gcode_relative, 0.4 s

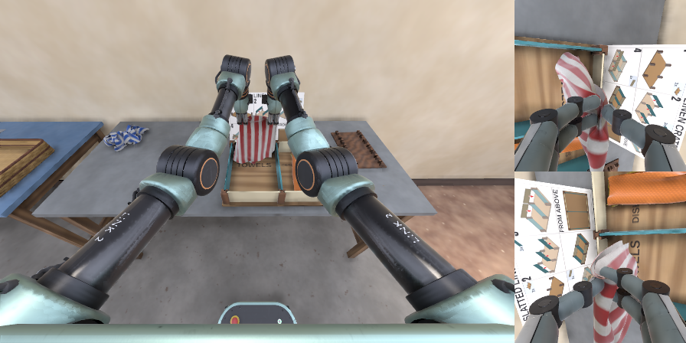R 767 -63 291, 44 0 -90, -90 1 -44, 0, tips 0 -4 142, 12 8 145, -12 8 144. L 767 57 292, 44 0 -90, 90 1 44, 1, tips 0 10 144, 12 -8 145, -12 -9 145. Base. Head 0 48. Camera 131 0 673, 67 0 -74, 0 -100 0

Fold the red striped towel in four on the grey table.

T1 G91 G1 X0.5 Y0.0 Z-13.8
T2 G91 G1 X0.6 Y-0.1 Z-13.6 A0.0 B0.0 C0.0 S0.0
